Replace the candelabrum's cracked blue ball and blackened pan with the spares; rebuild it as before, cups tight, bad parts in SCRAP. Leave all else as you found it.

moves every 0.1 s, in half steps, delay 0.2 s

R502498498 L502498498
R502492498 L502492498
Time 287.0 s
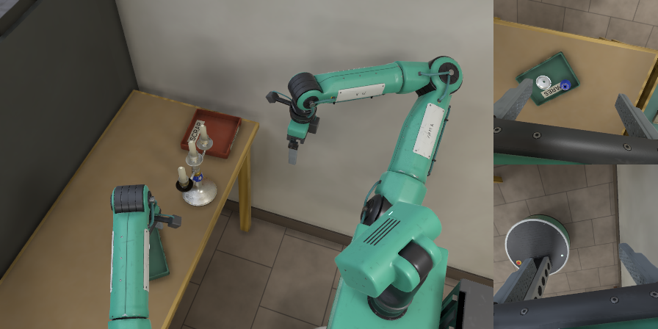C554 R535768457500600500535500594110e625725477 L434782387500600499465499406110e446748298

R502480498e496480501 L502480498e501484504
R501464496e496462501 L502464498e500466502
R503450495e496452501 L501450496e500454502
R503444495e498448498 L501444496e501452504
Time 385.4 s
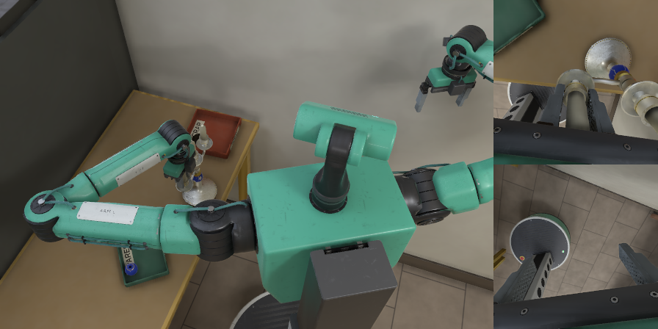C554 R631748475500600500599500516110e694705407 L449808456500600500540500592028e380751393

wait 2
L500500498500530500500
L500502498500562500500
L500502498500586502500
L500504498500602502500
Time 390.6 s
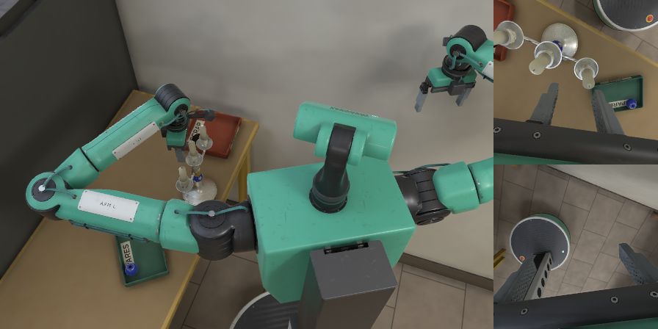C554 R631748475500600501599500516110e694705407 L452780464500600500475500403045e383744406

L511496531502600502500e514504538
L511498531502600500500e514504534
L511504529500600500500
L508510527500594502500
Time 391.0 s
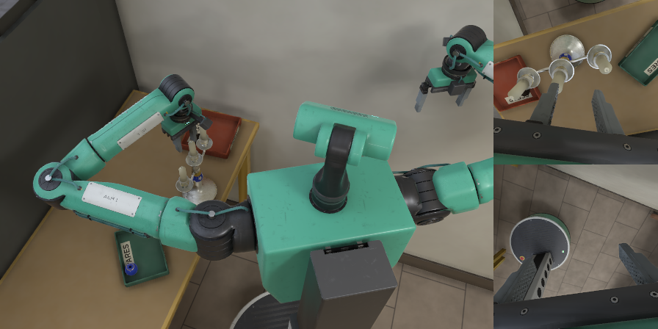C554 R631748475500600501599500516110e694705407 L454779470500600501417501445045e385745413

L507516519500572502500
L504516512502546500500
L503510504502522500500
L500502498
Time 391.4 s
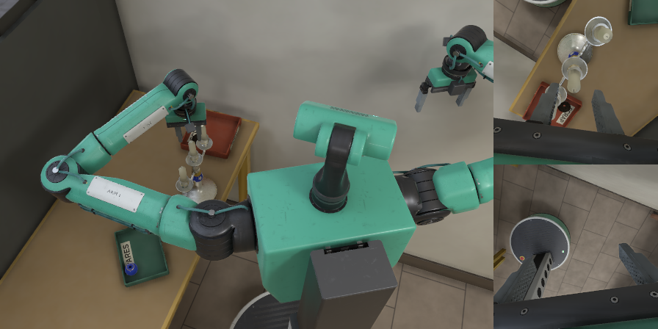C554 R631748475500600501599500516110e694705407 L456781476500600500400500501045e387747417

hold
hold
L500510498
L500522498
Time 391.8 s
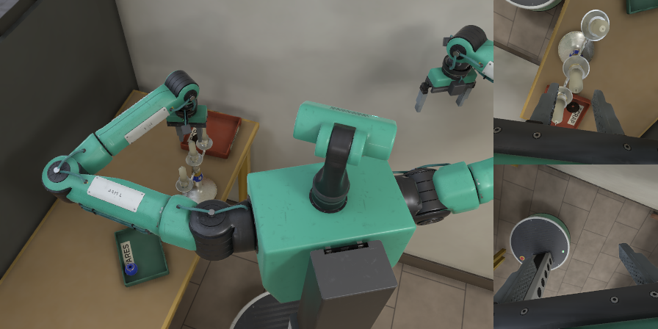C554 R631748475500600501599500516110e694705407 L456782476500600501400500507045e387747417

L500544498
L498562500
L498572500
L498570500e501520496
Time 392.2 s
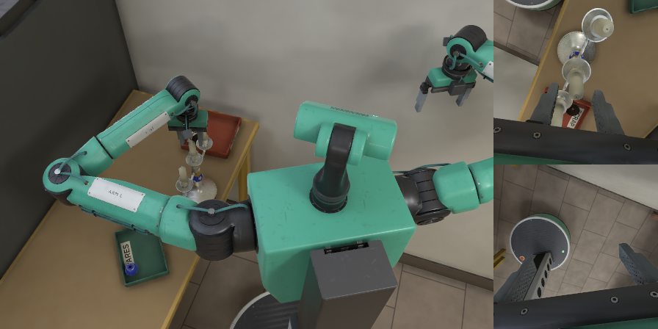C554 R631748475500600501599500516110e694705407 L456791476500600501400500507045e387751416

L500552500
L500530500
L500512498
L500504498
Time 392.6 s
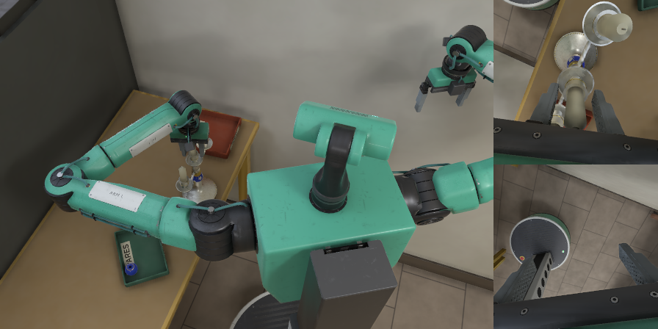C554 R631748475500600501599500516110e694705407 L456802477500600501400500507045e386754415

hold
hold
L501498496500500500460
L501498496500500500460
L499498496500500500470
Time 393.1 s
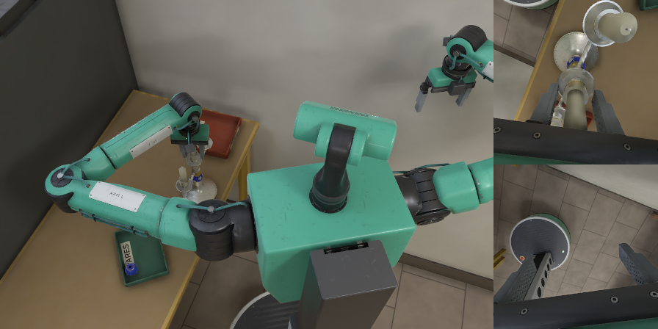C554 R631748475500600501599500516110e694705407 L456803477500600501400500507041e386755415

L500500498
L500506498
L500512498
L500514498500494500500
L500514498500490500500
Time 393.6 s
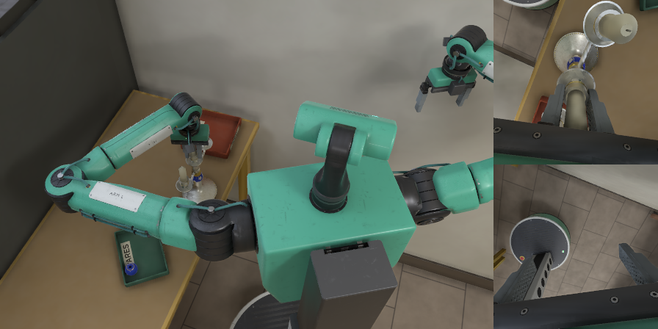C554 R631748475500600501599500516110e694705407 L456803477500600501400500507028e386755415

L500514498500492498500
hold
hold
L500514498498470500500
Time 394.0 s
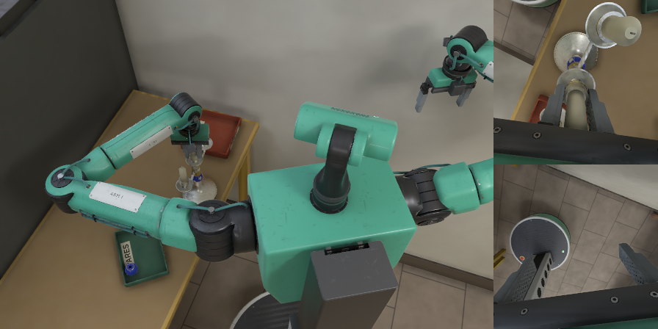C554 R631748475500600501599500516110e694705407 L456803477500600501400500502028e386755415

L500512498498440498500
L500510498500416498500
L500508498500400498500
L500508498500394498500e500500500
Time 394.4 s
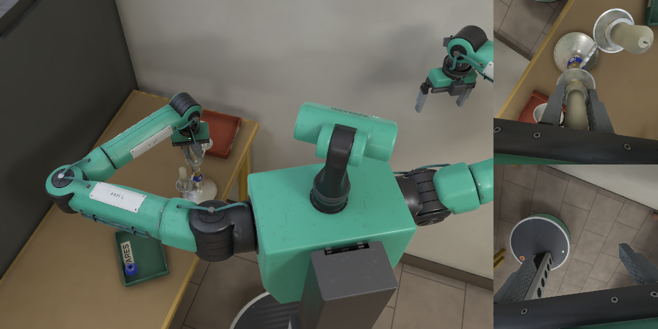C554 R631748475500600501599500516110e694705407 L456803477500600501403500475028e387755415

L500506498500392498500
L500504498499392496500
L502504498499390496500
L500502498502392498500
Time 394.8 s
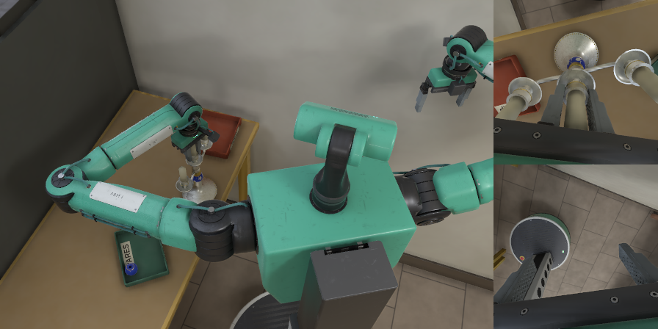C554 R631748475500600501599500516110e694705407 L456803476499600500447500415028e387756415

L500500498502392498500
L500500498502392498500
L500498498502390498500e500498498
L502498498500392498500
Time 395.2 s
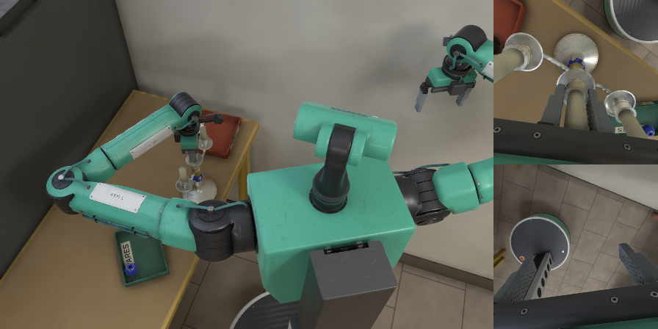C554 R631748475500600501599500516110e694705407 L456803476500600500522500403028e387757415

L502498498500392498500
L502498498500394498500
L502498498500392498500
L502498498500392498500e500500502
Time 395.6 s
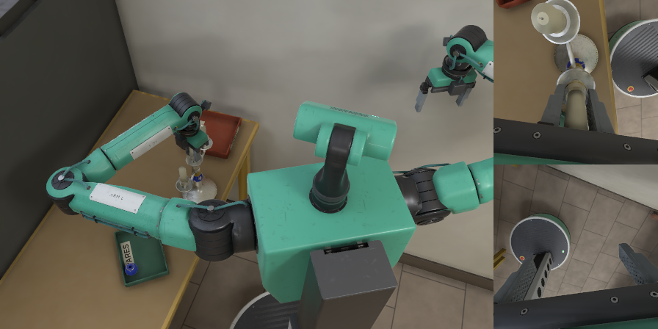C554 R631748475500600501599500516110e694705407 L456803476500600500585500447028e387757415

L502498498500392498500
L502498498500392498500
L502498498501392496500
L502498498501392496500
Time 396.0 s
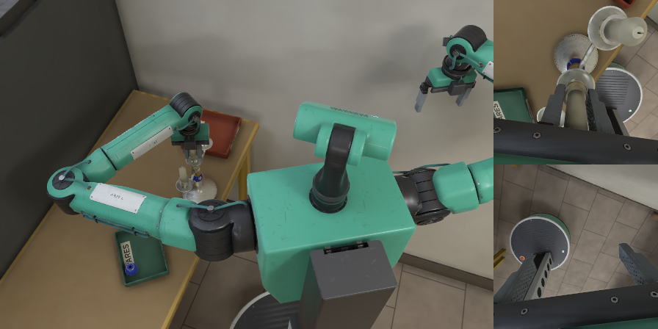C554 R631748475500600500599500516110e694705407 L456803476499600500598501522028e387758415

L502498500502394498500e500502500
L502498500500394498500
L502498500502392498500
L502498500502392498500
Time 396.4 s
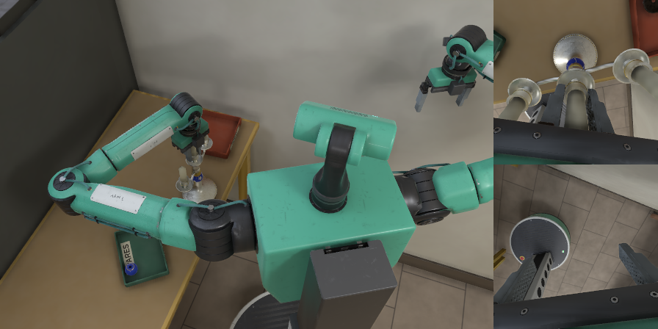C554 R631748475500600501599500516110e694705407 L456803476499600500554500584028e387758416

L500498500502394498500e500498500
L500498500502408498500
L500498500502426498500
L500498500502456498500
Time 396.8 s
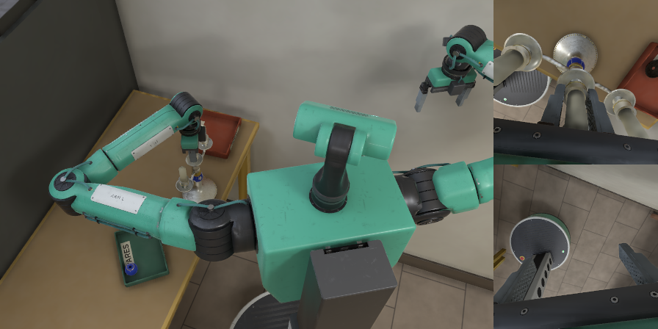C554 R631748475500600501599500516110e694705407 L456803476499600500481500598028e387759416

hold
hold
hold
L500498498502530500510
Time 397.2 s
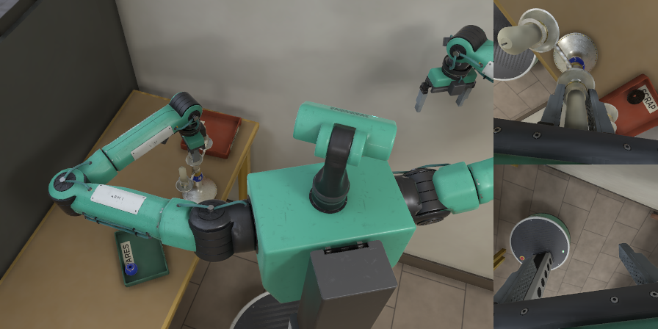C554 R631748475500600501599500516110e694705407 L456803476500600500455500589028e387759415

L500498498502562500508
L500498498502590500500
L499500496500604502500
L499500496500612502500
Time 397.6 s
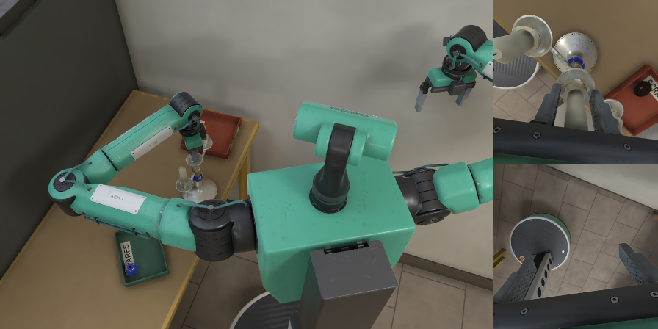C554 R631748475500600500599500516110e694705407 L456803477500600501483500598036e387759415

L500498498500612500500e498492500
L498498498502612500500
L498498498502612502500
L500498498502614502500
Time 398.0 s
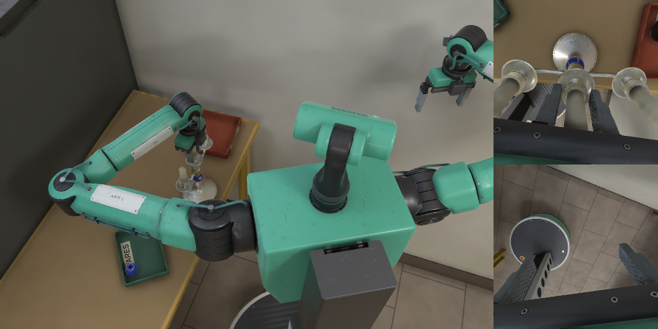C554 R631748475500600501599500516110e694705407 L456803477500600500559500581036e387758415

L502498498500614502500
L500498498500612500500
L500500498500612500500e500492502
L500500498500612500500
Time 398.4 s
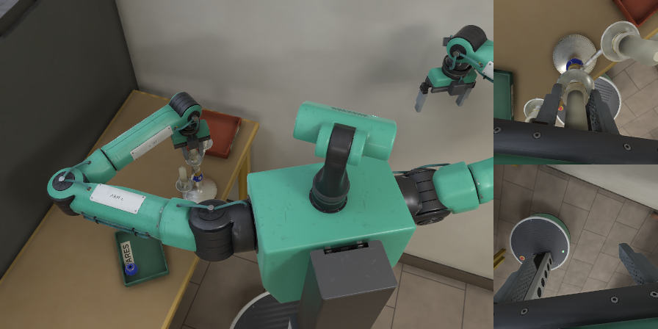C554 R631748475500600501599500516110e694705407 L456803476500600500599500512036e387758415

L500498498502614502500
L500498498502614502500
L500498498500612502500
L500500498500612500500
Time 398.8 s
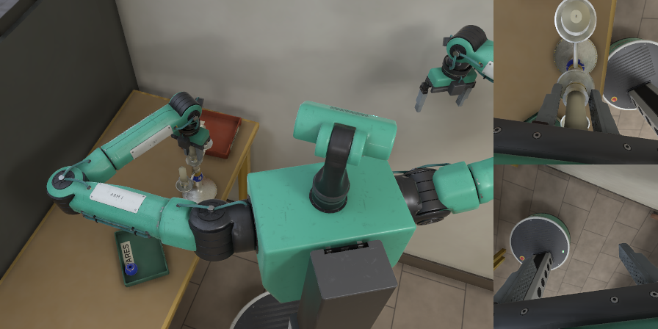C554 R631748475500600501599500516110e694705407 L456803477500600501576500435036e387757415

L500500498500612500500e500492502
L499498496500612500500
L499498496502614502500
L500498498502614502500
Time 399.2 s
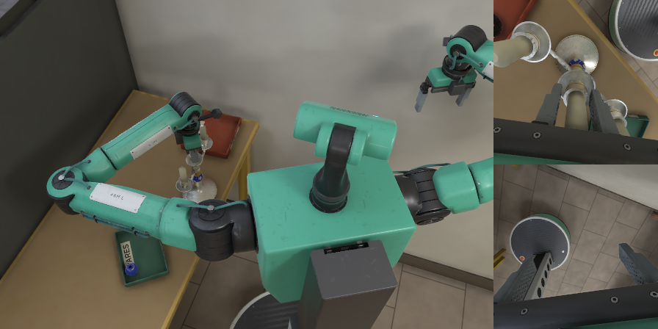C554 R631748475500600501599500516110e694705407 L456803477500600500505500400036e387756415

L500498498500612502500
L500498498500612500500
L500500498500612500500e500492502
L500500498500612502500
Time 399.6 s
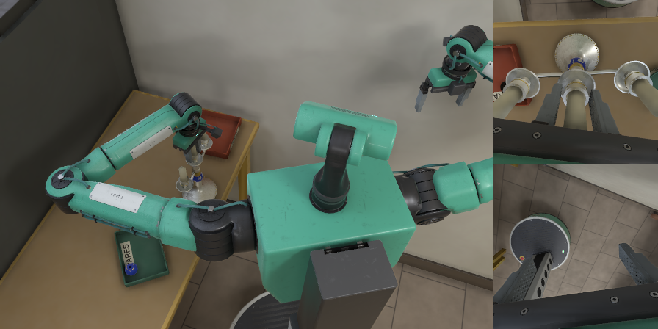C554 R631748475500600501599500516110e694705407 L456803476500600501430500428036e387756415

L500498498500612502500
L500498498500614502500
L500498498502610500500
L500498498502596500500
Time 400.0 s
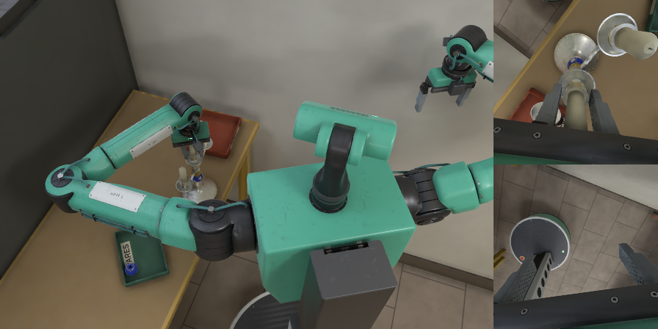C554 R631748475500600501599500516110e694705407 L456803476500600500400500502036e387755415

L500498498500572500464
L500498498500516502500
L500498498500458500500e500498502
L500498498500416500500
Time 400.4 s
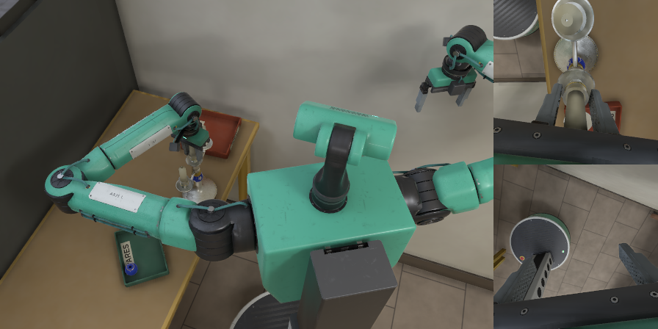C554 R631748475500600501599500516110e694705407 L456803476501600500419500558029e387755415

L500498498500396500500
L500498498500390498500e500502500
L500498498500388498500
L500498498500386498500
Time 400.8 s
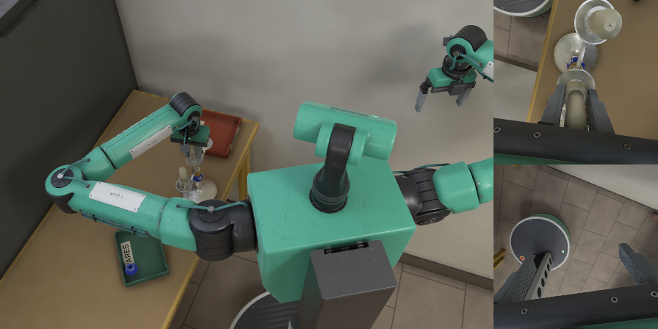C554 R631748475500600501599500516110e694705407 L456803476500600501400500500028e387755415

L500498498500386498500
L500498498500388498500e500496502
L500498498499388496500
L500498498501386496500
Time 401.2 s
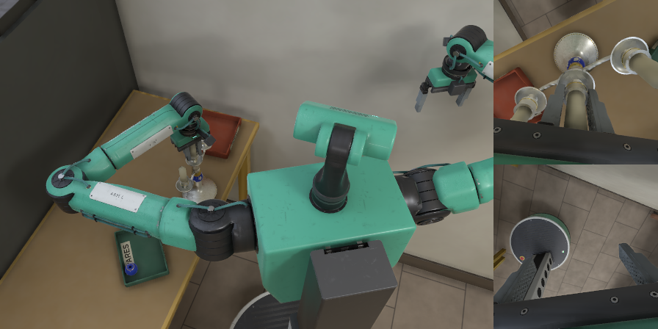C554 R631748475500600501599500516110e694705407 L456803476499600500431500427028e387755415

L500498498502386498500
L500498498502388498500
L500498498502388498500
L500498498500388498500
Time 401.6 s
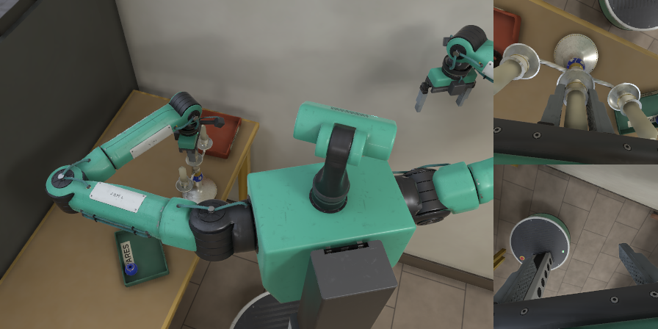C554 R631748475500600500599500516110e694705407 L456803476500600500507500400028e387756415

L500498498500386500500e500498502
L500498498500386498500
L500498498500386498500
L500498498500388498500
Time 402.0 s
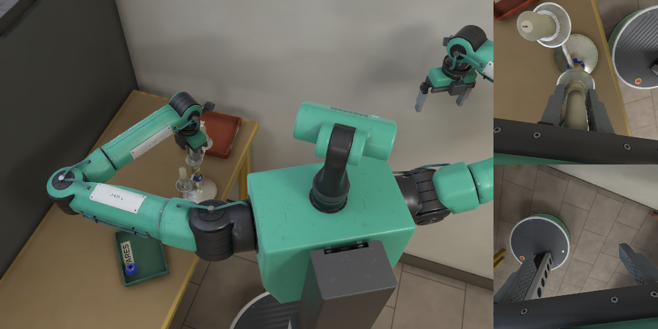C554 R631748475500600501599500516110e694705407 L456803476500600500577500437028e387756415

L500498498500388498500
L500498498500386498500
L500498498500386498500e500500502
L500498498499388496500
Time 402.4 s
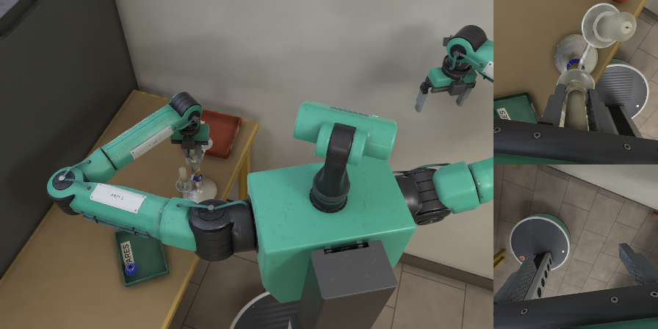C554 R631748475500600501599500516110e694705407 L456803476499600501599501513028e387758415

L500498498499388496500
L500498498502386498500
L500498498502386498500
L500498498502388498500e500502498
